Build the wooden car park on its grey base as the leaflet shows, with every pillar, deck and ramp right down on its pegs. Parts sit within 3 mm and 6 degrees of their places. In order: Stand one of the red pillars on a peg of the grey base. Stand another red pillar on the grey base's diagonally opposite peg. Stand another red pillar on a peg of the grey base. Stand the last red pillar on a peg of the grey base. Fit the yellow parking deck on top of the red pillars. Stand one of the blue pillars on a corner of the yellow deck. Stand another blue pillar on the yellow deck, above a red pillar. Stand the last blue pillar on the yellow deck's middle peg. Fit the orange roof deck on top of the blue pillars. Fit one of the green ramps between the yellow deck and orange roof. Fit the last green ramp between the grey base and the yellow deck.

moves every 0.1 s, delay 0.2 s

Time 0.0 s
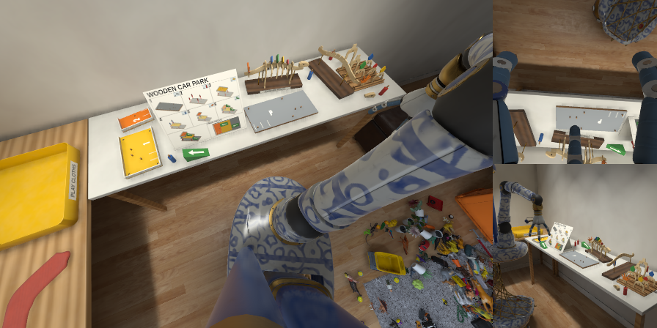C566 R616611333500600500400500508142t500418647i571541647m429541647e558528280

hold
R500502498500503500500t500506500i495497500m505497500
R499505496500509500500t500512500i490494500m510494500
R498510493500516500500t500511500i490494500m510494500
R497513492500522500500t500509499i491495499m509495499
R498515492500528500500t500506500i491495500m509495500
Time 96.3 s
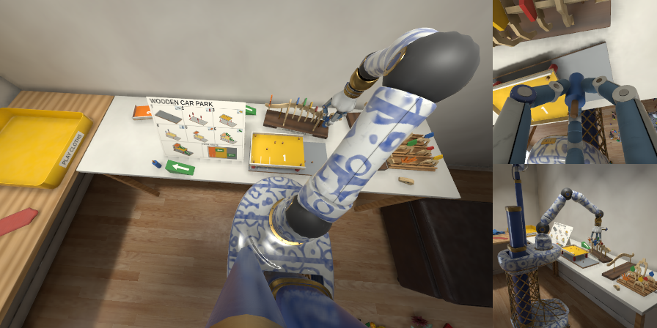C566 R585645367490599498558504419017t500485646i514509646m485509645e561540307

R445506492
R445506496499498501500
R444506500499498500500
R444506504500498500500e486500505
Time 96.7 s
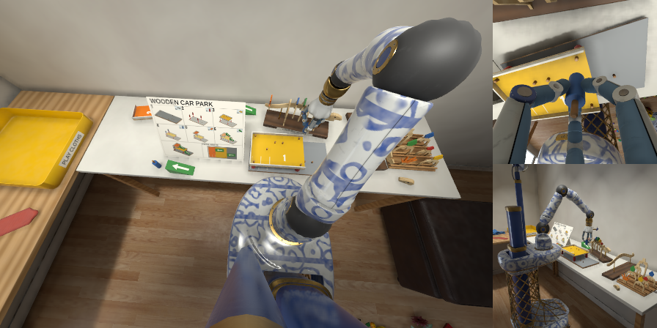C566 R562647362489599498561505421017t500485646i514509646m485509645e551535302

R444506506500498501500e487502508
R445507507500498501500
R447507507
R450507506500499501500
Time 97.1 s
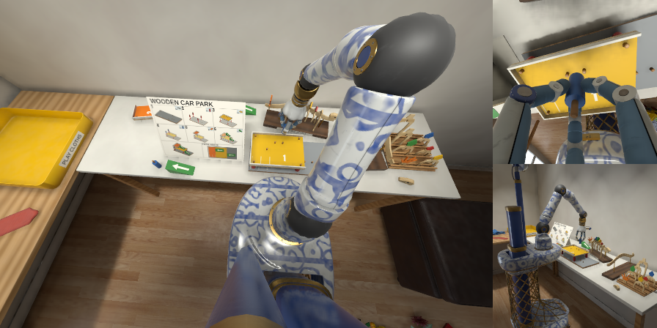C566 R538650364490599497563504423017t500485646i514509646m485509645e545535305

R455508505500499501500
R462509504500499500500
R472509503
R482510502
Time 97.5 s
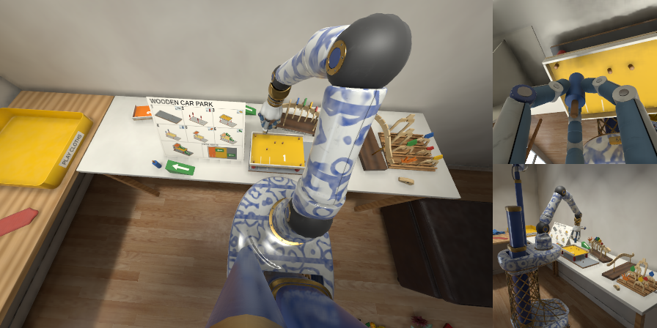C566 R517653366489599496565504424017t500485646i514509646m485509645e537537310

R490508502
R496504501
hold
R501499500500499501500
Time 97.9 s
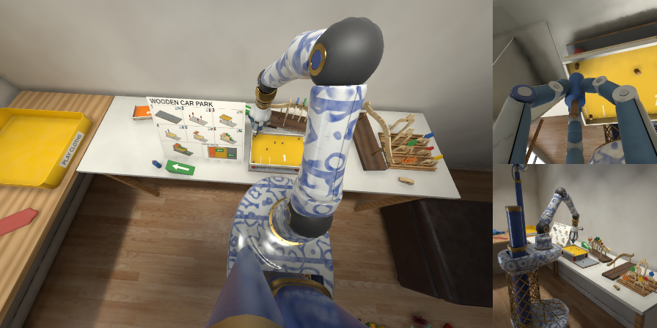C566 R508657367490599496565504424017t500485646i514509646m485509645e532540313

R500499500
hold
hold
R500501500501500499500
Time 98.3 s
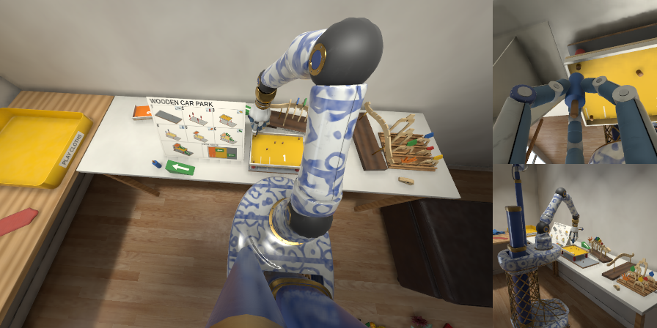C566 R508658367489599496566504425017t500485646i514509646m485509645e533540314

R500503501501500497500
R500505502501500496500
R500506503502501496500
R500505502t500527483i466479470
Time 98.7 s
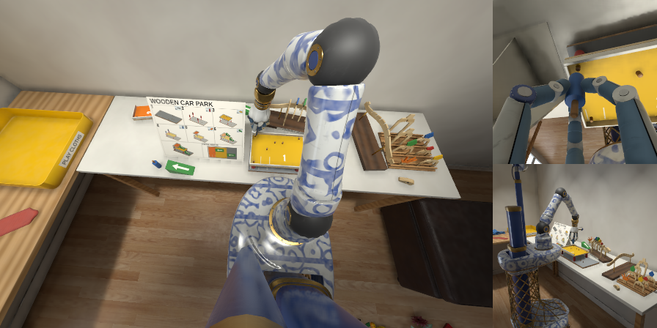C566 R508659368491600497566503425017t500485646i514509646m485509645e532540314

R500505500
R500505500
R500506500
R500506500
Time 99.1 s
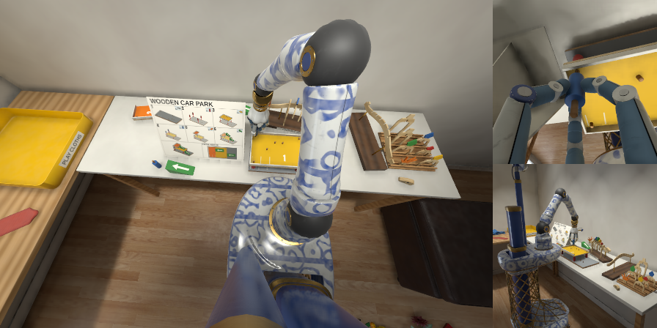C566 R508661368494600499565503424017t500485646i514509646m485509645e530541315

R500506499
R500505499
R500505500
R500506500
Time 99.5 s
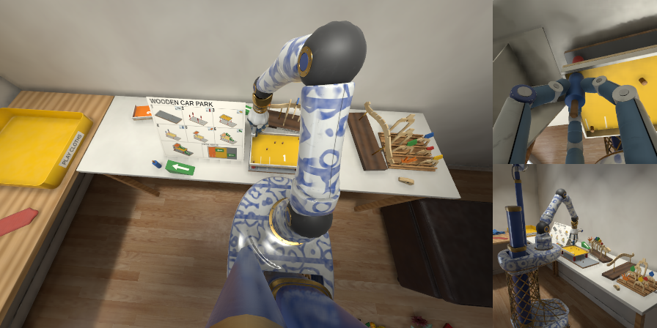C566 R508663368494600499565503424017t500485646i514508646m485509645e529542316

R500507500
R500506499
R500506499
R500504500
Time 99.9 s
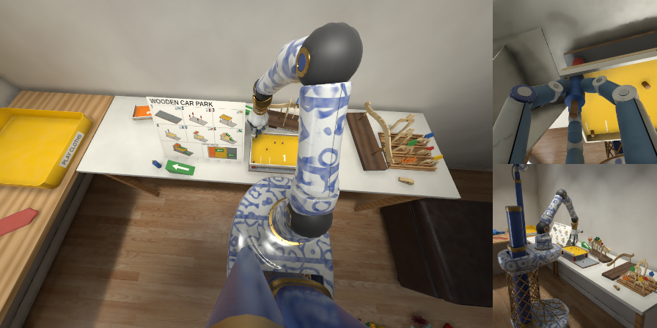C566 R508666368494600499565503424017t500485646i514508646m485509645e529543317

R500500500
hold
hold
hold
